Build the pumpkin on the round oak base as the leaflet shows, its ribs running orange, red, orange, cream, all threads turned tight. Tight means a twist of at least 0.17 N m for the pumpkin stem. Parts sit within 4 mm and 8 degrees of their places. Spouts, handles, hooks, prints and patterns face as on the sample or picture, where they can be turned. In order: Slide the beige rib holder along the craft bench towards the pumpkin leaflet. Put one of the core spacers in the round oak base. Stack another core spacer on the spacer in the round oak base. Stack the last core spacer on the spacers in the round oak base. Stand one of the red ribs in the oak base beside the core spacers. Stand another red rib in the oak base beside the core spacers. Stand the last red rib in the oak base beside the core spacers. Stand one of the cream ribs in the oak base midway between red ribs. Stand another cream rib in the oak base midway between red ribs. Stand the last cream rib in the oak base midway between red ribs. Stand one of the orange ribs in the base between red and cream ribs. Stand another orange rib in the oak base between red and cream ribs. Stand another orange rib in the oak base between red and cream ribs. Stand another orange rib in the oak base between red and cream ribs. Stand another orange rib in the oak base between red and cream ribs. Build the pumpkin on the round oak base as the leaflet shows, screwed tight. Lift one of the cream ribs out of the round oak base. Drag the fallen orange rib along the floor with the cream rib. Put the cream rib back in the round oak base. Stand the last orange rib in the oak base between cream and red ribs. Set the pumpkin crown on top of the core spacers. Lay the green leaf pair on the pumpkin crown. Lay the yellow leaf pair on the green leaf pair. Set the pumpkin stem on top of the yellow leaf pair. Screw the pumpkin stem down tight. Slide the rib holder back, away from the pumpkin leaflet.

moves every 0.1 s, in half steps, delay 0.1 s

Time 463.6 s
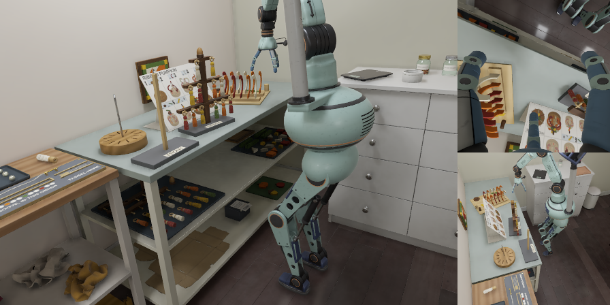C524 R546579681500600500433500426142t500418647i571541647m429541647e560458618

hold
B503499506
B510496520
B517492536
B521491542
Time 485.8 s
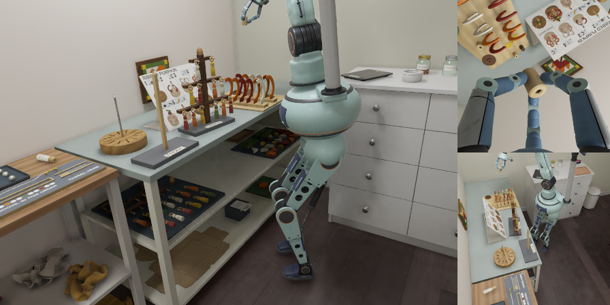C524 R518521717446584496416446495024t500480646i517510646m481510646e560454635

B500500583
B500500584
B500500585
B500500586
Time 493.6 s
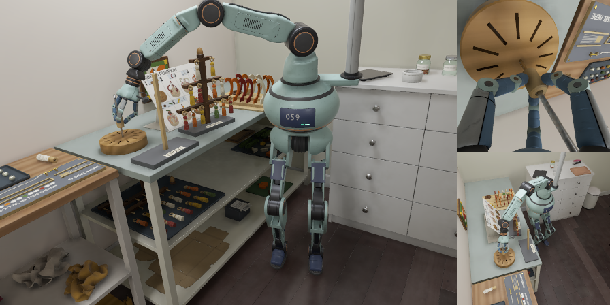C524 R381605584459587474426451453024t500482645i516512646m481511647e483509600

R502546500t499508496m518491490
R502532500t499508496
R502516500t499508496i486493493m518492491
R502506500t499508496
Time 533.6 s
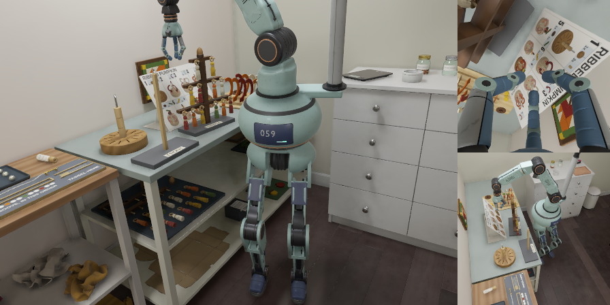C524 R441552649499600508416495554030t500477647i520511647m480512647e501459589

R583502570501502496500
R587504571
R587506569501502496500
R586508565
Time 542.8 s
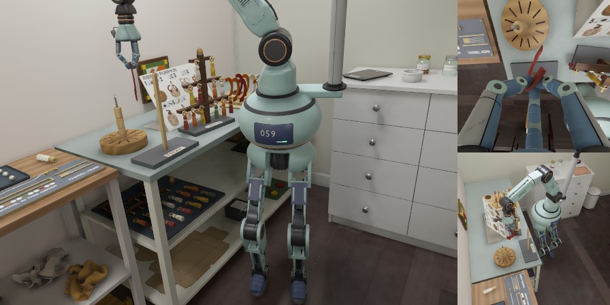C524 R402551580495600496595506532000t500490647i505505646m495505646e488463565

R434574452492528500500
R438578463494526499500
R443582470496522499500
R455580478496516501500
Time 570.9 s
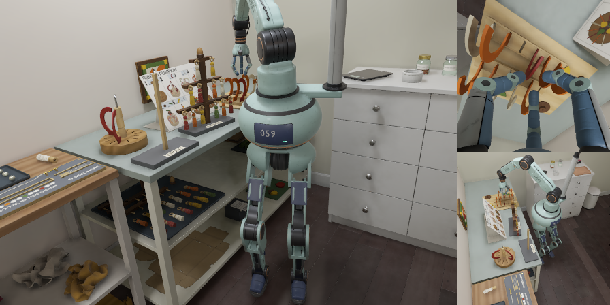C524 R513587708497600501417497555030t500477647i520511647m480512647e525479634

R500532498
R500534498
R500530500
R500522500
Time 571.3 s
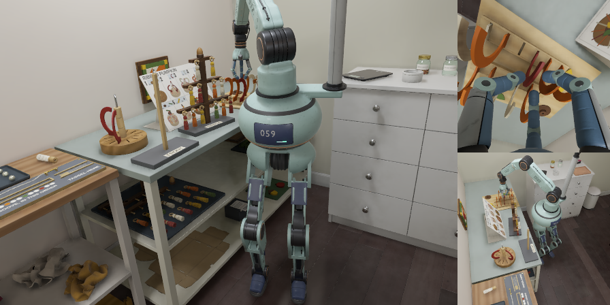C524 R512593707497600502417496555030t500477647i520511647m480512647e524481636

R500512500
hold
hold
Rt500505500i495498500m505497500
R500500500
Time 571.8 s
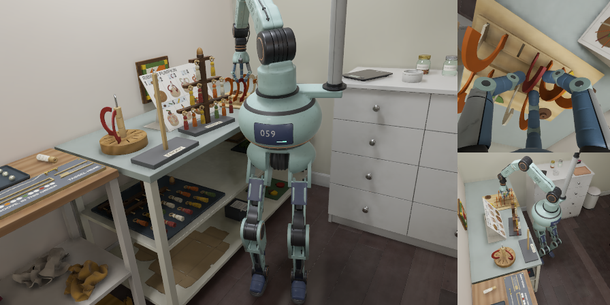C524 R512596708497600502417496555030t500477647i520511647m480512647e524482637

Rt500505500i495497500
Rt500505500i495497500m505497500
Rt500505500i495497500m505497500
Rt500505500i495497500m505497500
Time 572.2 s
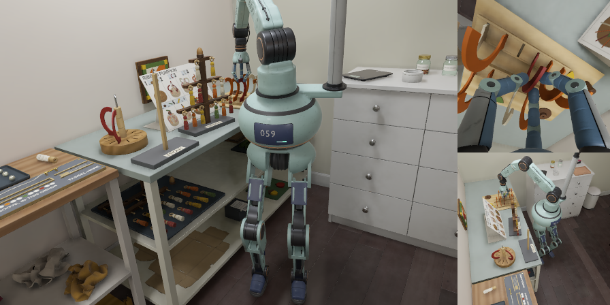C524 R512596708497600502417496555018t500483647i515509647m485509647e524482637

Rt500505500i495497500m505497500
Rt500505500i495497500m505497500
Rt500500499i495497499m501499499
Rt500499499i494496499
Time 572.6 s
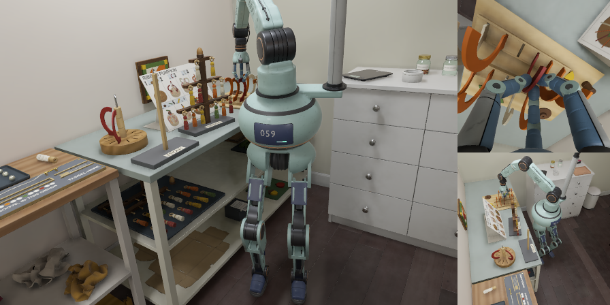C524 R512596708497600502417496555007t500488647i510506648m490506648e524482637

Rt500506497i494496496m507495496
Rt500514494i488492492m515491492
Rt500519491i481488485m521487486
Rt500519490i480487484m520487485
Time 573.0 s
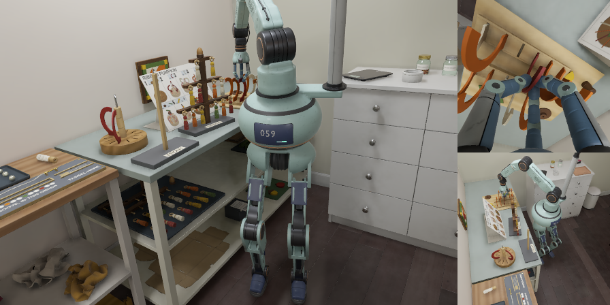C524 R512596708497600502417496555002t500489646i506505647m494505646e524482637

R500498500
R500492500
R500486500
R500478500
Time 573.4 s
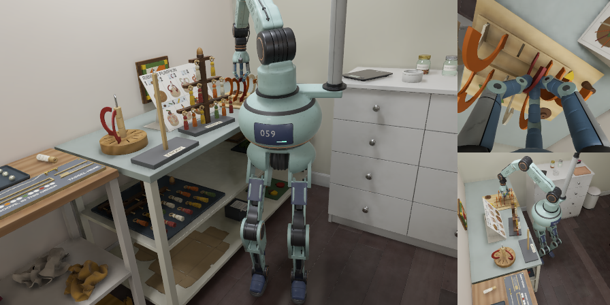C524 R512595708497600502417496555001t500490646i506505646m494505646e524482636

R502474500
R502476500
R500478500
R500488498
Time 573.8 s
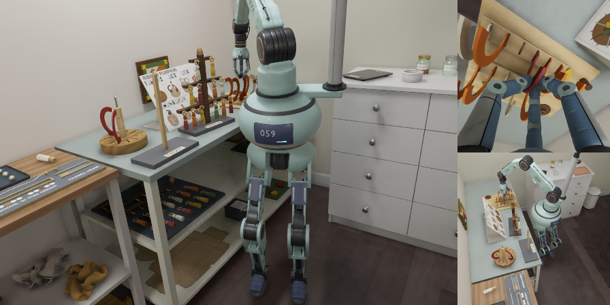C524 R513590707497600503417496555001t500490646i506505646m494505646e524479634

hold
R500500500
hold
R500498500
R500484498
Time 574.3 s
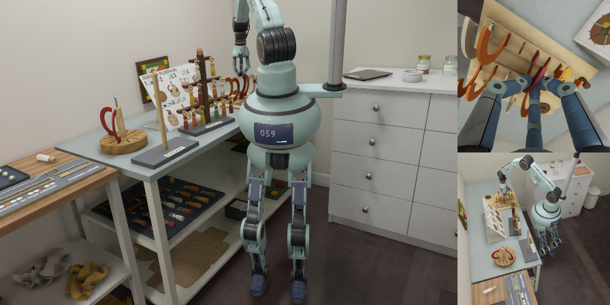C524 R512589707497600502417496555001t500490646i506505646m494505646e524479634

R497466493500502498500
R487444476i482486486
R476430458498504498500
R463426446498506498500
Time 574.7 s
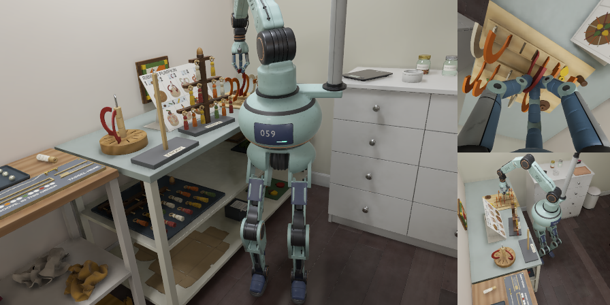C524 R511582705498600502417497556001t500490646i506505646m494505646e524475630

R451432438495508497500i481487485m520487485
R441440434495508497500
R431450436495508497500
R423458437495508497500
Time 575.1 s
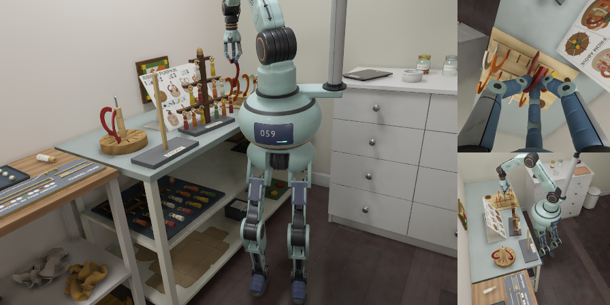C524 R499566690500600500421500561001t500490646i506505646m495505646e519464614

R417464439495510497500
R413470441498510498500
R409476442498510498500
R409482442496508499500
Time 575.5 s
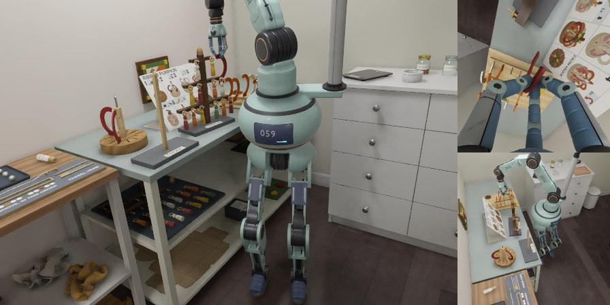C524 R481558677502600498425503567001t500490646i506505646m495505646e512461605

R408484442496508499500
R408486442498510498500
R407490440498510500500
R409494440498508500500
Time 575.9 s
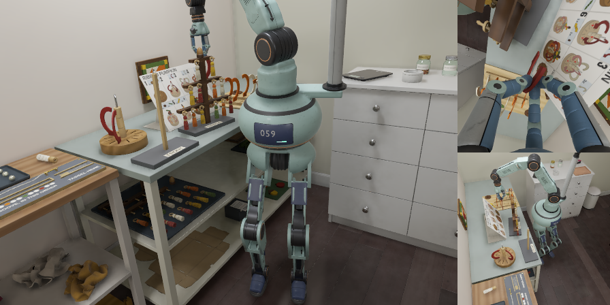C524 R464555666504600497430505571001t500490646i506505646m495505646e506461601

R411496438498508500500
R414498435498508500500
R416500435498508500500
R419504428498508500500
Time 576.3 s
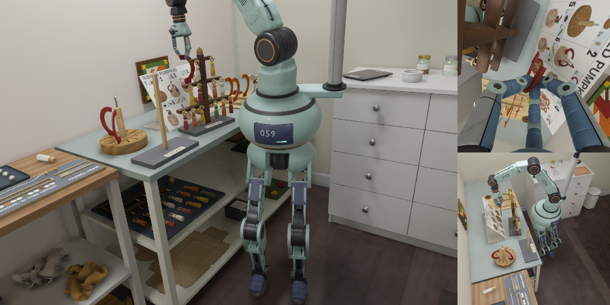C524 R444554652504600495434506575001t500490646i506505646m495505646e498463596

R421506426500508500500
R425508425500508500500
R426512421500508500500
R431516417500506502500
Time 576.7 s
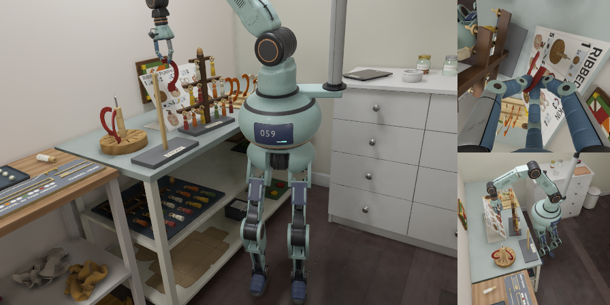C524 R425555634505600495440507580001t500490646i506505646m495505646e488467588

R433518415500506502500
R435522417500506502500
R437526416500506502500
R439532418500506502500
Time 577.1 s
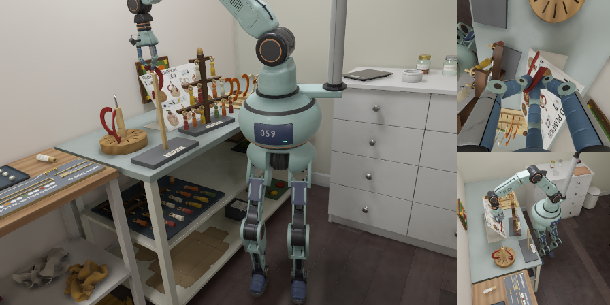C524 R412559618504600496443506582001t500490646i506505646m495505646e482470583

R439538418
R443550423500502500500
R448558433500502500500
R462564452
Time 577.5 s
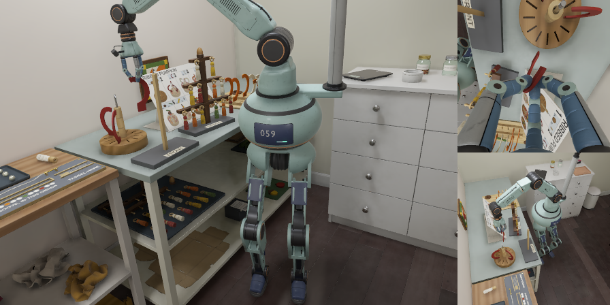C524 R397569599504600496446505584001t500490646i506505646m495505646e471479575

R476562472
R490552488
R497538496
R502520500
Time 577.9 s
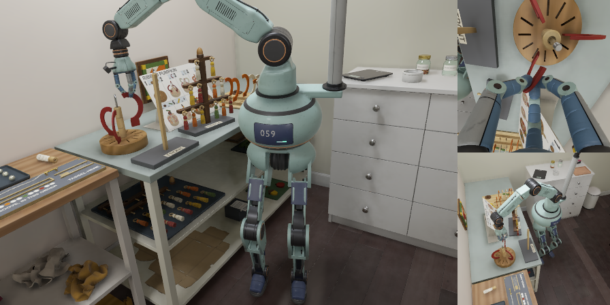C524 R393581593504600496446505584001t500490646i506505646m495505646e467484574

hold
hold
hold
hold
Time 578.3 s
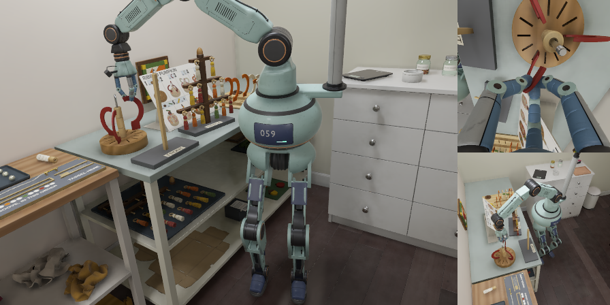C524 R393583593503600496446505584001t500490646i506505646m495505646e466485574

R500504500
R500508500
R500510500
R500508500
R500508500
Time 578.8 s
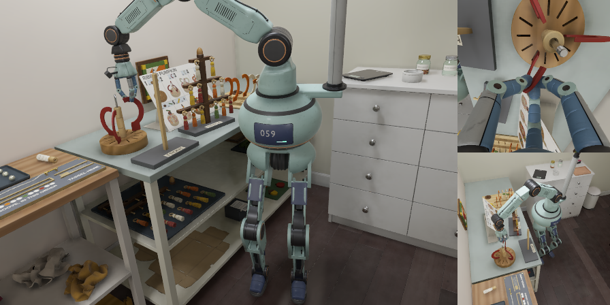C524 R393584593503600496446505584001t500490646i506505646m495505646e466485574

R500510500
R500510500
R500510500
R500512500
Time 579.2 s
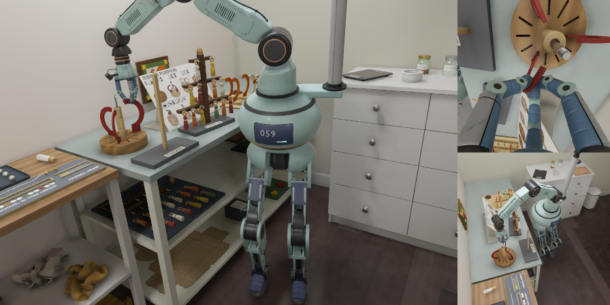C524 R393586593503600496446505584001t500490646i506505646m495505646e465486574

R500512500
R502510500
R502510498
R500510500
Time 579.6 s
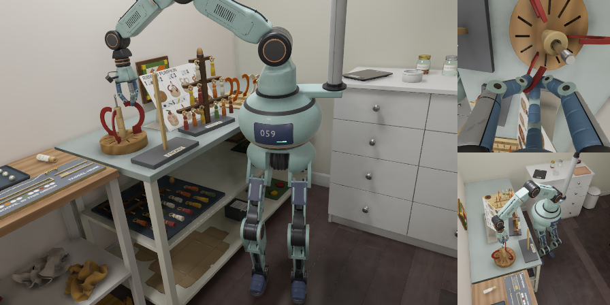C524 R393589593503600496446505584001t500490646i506505646m495505646e465487574

R500510500
R500510500
R500512500
R500512500
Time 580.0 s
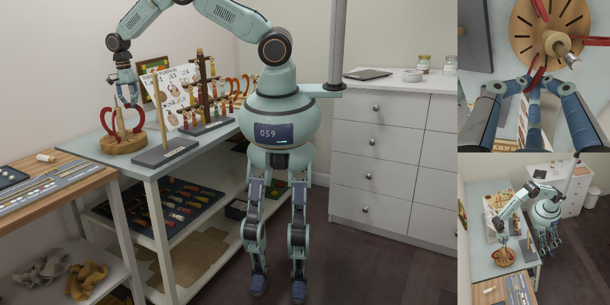C524 R393591593503600496446505584001t500490646i506505646m495505646e464488575

R500510500
R500506500
R500500500
hold
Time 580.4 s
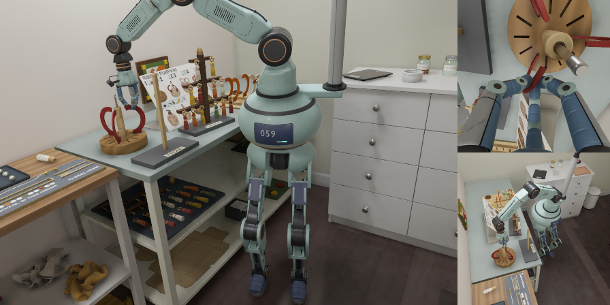C524 R393593593503600496446505584001t500490646i506505646m495505646e464488575

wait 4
Rt500514492i484489488m516489489
Rt500506497i494496496m506496496
Rt500499500i501500500m499500500
Rt500497500i502501500m498501500
Rt500496500i504502500m496502500
hold
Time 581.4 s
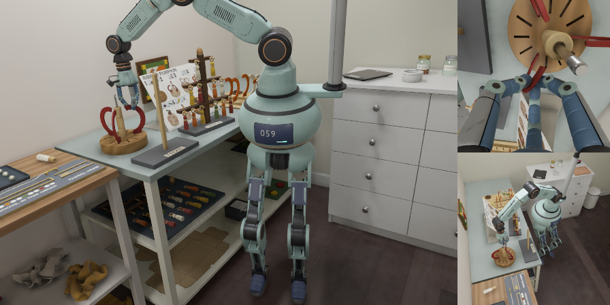C524 R393592593503600496446505584005t500487647i507506647m493506646e464488575

Rt500498500
Rt500500499i503501500m497501500
Rt500500499m497500500
Rt500501500i503500500
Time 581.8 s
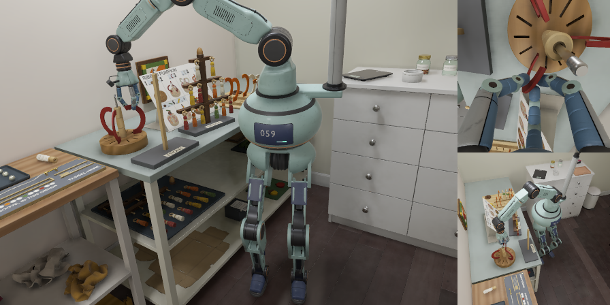C524 R393593593503600496446505584012t500484647i511508646m490508646e464488575

R500498500t500500501
R500484500
R500468502t500495500i505503500m495503500
R503452507t500492500i507504500m493504501
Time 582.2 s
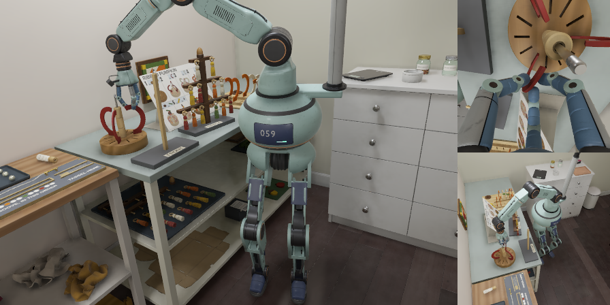C524 R393591593503600496446505584014t500485647i513508646m488507646e464488575

R509440517
R528440537
R544444559502498500500m498501500
R555452575502496498500
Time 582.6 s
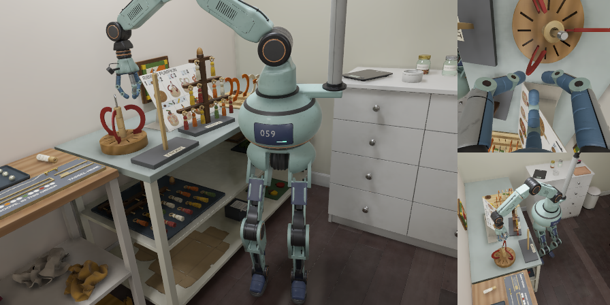C524 R396580597503600496446505584029t500477647i520511646m481511647e469481576

R562464582502494498500
R565478583502494498500
R565486583502496498500
R567490585502496498500
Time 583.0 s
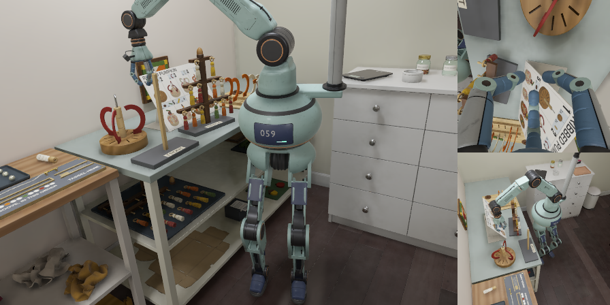C524 R411571616504600497443505582030t500477647i520512646m480512647e479472584

R570494586504494497500
R569496584504494497500
R569498584504494497500
R571498584504494499500
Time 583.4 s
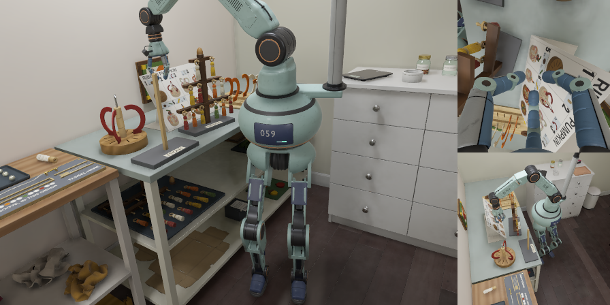C524 R424570633505600499440504580030t500477647i520512646m480512647e484470589

R573498582502494500500
R574500579502494498500
R574500579504492497500
R575500575504492497500
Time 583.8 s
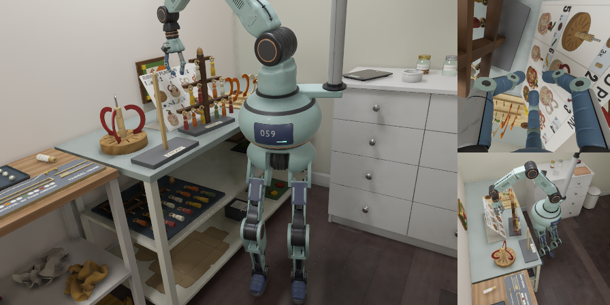C524 R440570651506600500436503577030t500477647i520512646m480512647e491468597

R577500575504494497500
R581500574504494497500
R581498572504492497500
R583496570504492497500
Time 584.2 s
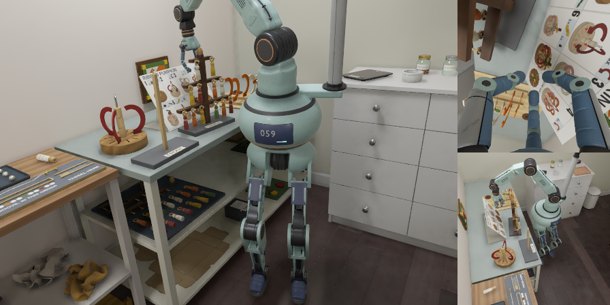C524 R457570667507600503432503573030t500477647i520512646m480512647e498467604

R584496567504492497500
R586496567506492497500
R586496565506492497500
R587496563504492497500
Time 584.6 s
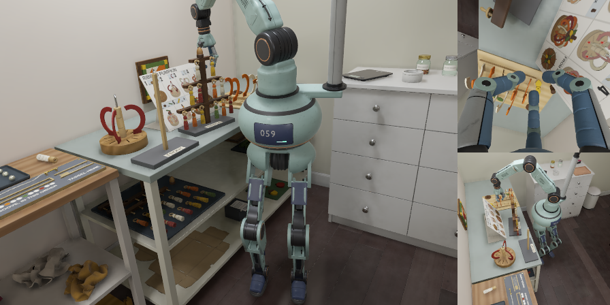C524 R478569684508599506427502569030t500477647i520512646m480512647e508467612

R591498562504492497500
R591500562504494497500
R591500560504494497500
R591502558504492497500
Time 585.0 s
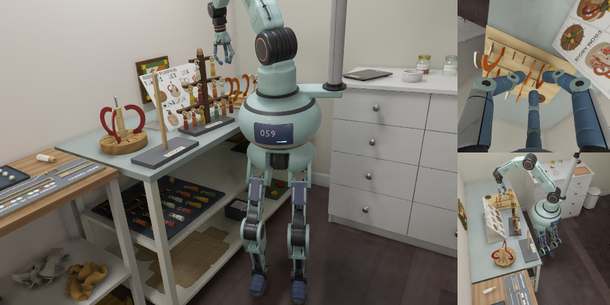C524 R495569696509599508424502565030t500477647i520512646m480512647e514467618

R592508558504492497500
R590512556504494497500
R590520556504494497500
R588530556504494497500
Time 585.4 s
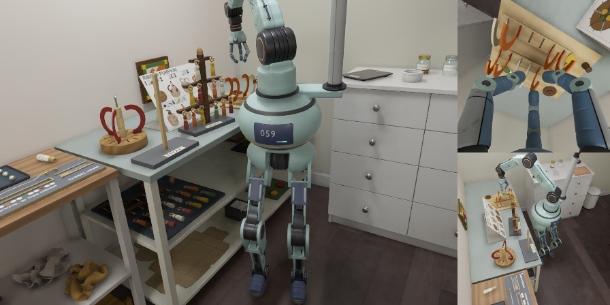C524 R515570708510599511421501561030t500477647i520512646m480512647e523471625

R582540554504494497500
R565548542
R547554532
R526548517502500500500
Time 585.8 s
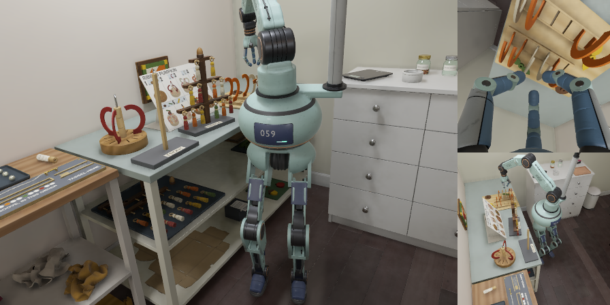C524 R534580720511599513418502558030t500477647i520512646m480512647e532480637

R508536509
R500520502
hold
hold
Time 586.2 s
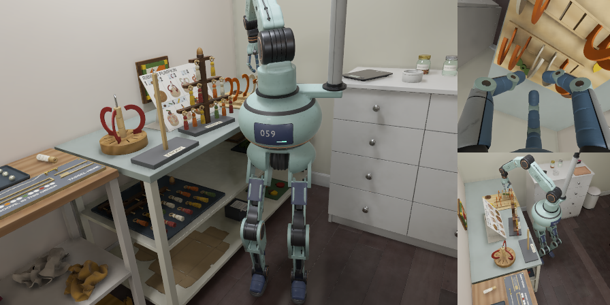C524 R536586722511599513418501558030t500477647i520512646m480512647e533483639

hold
R500512502500500498500
R501524504499500496500
R501534506499500496500
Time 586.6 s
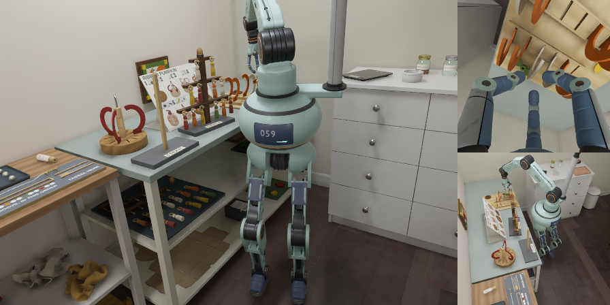C524 R536589723512598513418503558030t500477647i520512646m480512647e532484640

R501536504
R500530502
R500522500
R500512500
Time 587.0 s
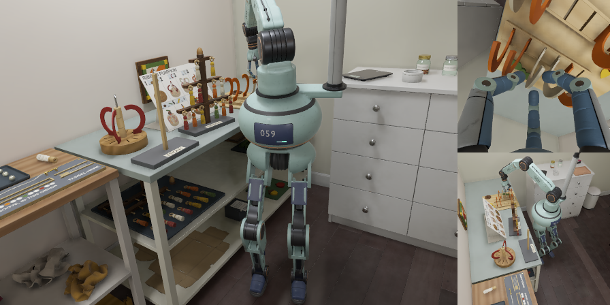C524 R536595723513598513418503558030t500477647i520512646m480512647e532487642

R500504500
hold
Rt500506500i496498500m504497500
hold
Rt500506500i496498500m505497500
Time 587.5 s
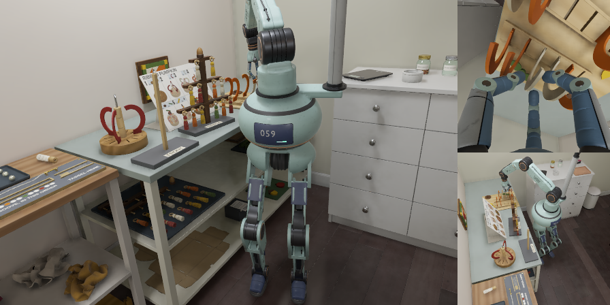C524 R536596723513598513418503558026t500480647i519511647m482510647e532488642

Rt500506500i496497500m505497500
Rt500506500i496497500m505497500
Rt500506500i496497500m505497500
Rt500506500i495498500m505497500
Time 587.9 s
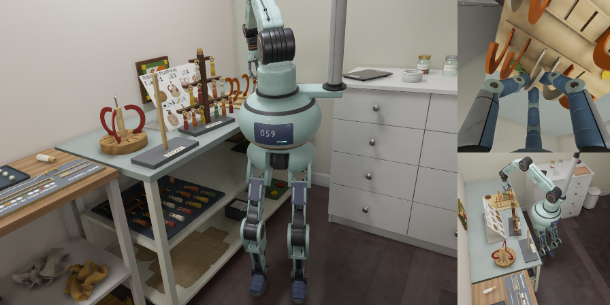C524 R536596723513598513418503558013t500487647i514508647m487507647e532488642

Rt500501500i495498500m506497500
Rt500500499i495497500m506496499
Ri495496500m507495499
Ri495496499
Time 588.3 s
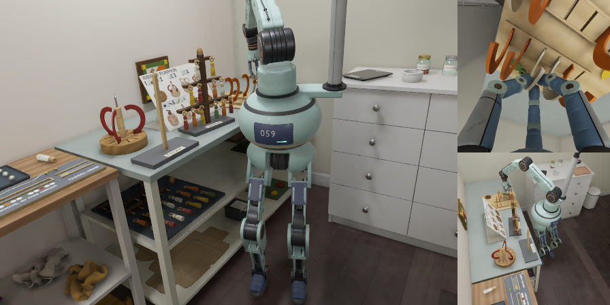C524 R536596723513598513418503558008t500488648i510507647m491506648e532488642

Rt500503499i498498499m503497498
Rt500509496i491494494m510493493
Rt500516492i483490488m518489487
Rt500519489i478487483m523486482
Ri480487484
R500496500t500518490i480487485
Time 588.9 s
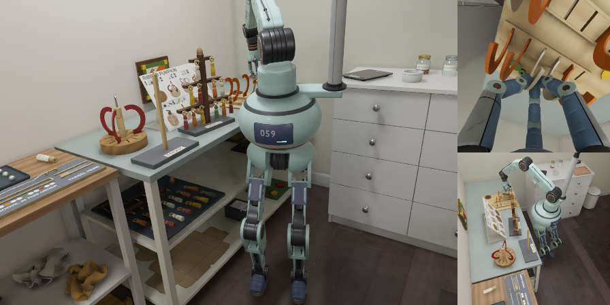C524 R536596723513598513418503558001t500489647i506505646m495505647e532488642

R500488500
R502480500
R502474500
R500474500498500498500
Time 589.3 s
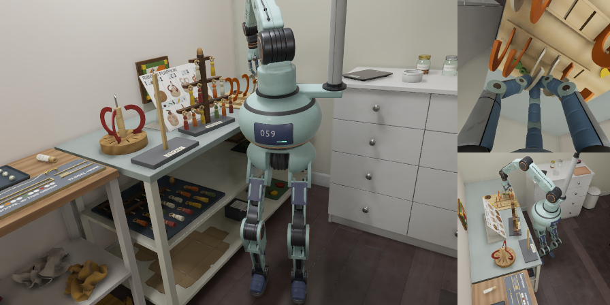C524 R536593723513598513418503558001t500489647i506504646m495505647e532487642

R500476500
R500484500
R500492500
hold
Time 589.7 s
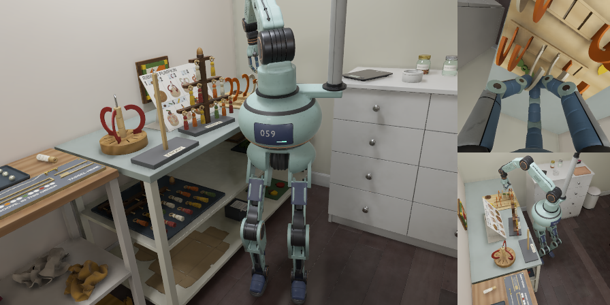C524 R536588723514598512418504558001t500489647i506504646m495505647e532485640

hold
R499484496
R494466491
R481448473500498500500
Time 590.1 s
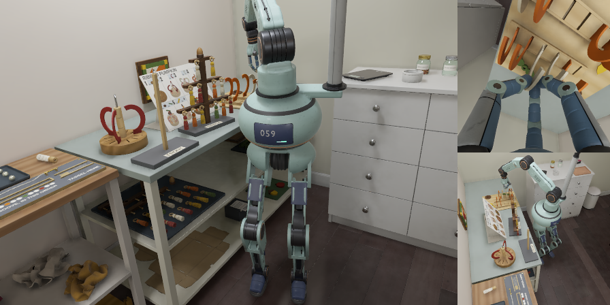C524 R536585722514598512418504558001t500489647i506504646m495505647e532483639

R467440455498498500500
R454436440496496499500
R444442433496494499500
R434450431496494499500
